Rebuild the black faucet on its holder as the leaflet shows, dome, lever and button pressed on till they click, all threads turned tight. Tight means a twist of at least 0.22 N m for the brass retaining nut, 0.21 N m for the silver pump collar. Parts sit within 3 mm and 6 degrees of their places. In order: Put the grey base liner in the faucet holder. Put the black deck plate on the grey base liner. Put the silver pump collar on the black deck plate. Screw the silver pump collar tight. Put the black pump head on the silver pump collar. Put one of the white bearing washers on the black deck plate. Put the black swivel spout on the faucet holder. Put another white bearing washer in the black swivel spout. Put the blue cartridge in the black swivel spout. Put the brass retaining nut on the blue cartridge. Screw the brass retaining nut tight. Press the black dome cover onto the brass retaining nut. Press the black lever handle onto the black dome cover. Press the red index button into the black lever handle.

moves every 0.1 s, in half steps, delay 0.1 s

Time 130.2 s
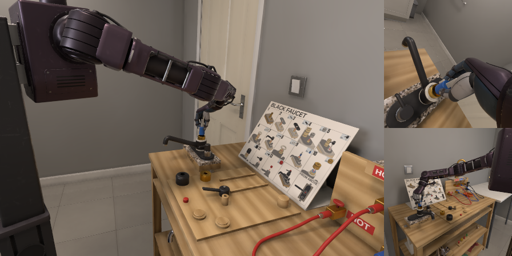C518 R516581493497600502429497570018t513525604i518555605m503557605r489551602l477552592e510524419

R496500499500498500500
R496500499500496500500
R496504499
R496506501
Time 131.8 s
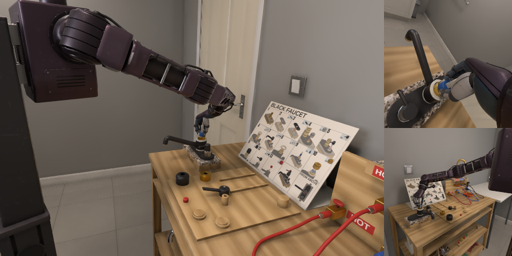C518 R515588493497600502428496569018t513525604i518555605m503556605r489551602l477552592e507528422

R498508500
R498498500t501513496
hold
hold
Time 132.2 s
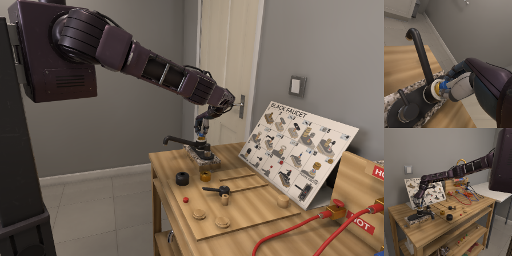C518 R516589493497600502428496569018t513525604i518555605m503556605r489551602l477552592e506528422

hold
hold
hold
Rt501509498i500495499m500496499
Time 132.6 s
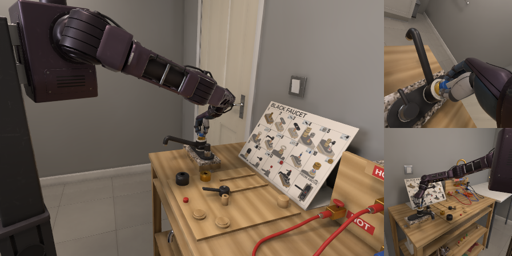C518 R516589493497600502428497569018t513525604i518555605m503556605r489551602l477552592e506528422

Rt500503500i500499500m500499500
Rt500499500i500501500m500501500r500501500l500501500
Rt500497500i500503500m500504500r500504500l500504500
Rt500494500i500506500m500506500r500507500l500507500
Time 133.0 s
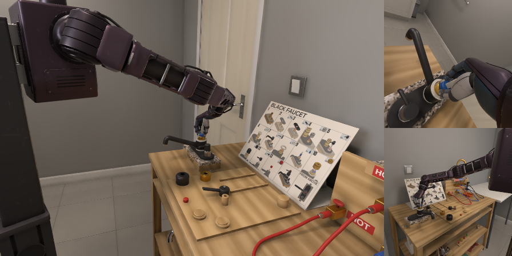C518 R516589493497600502428496569021t513523605i518556605m503558605r489552602l477554592e506528422

Rt500492499i500507500m500507500r500510500l500511500
Rt500494500i500504500m500503500
Rt500497500
R496496499m500499500
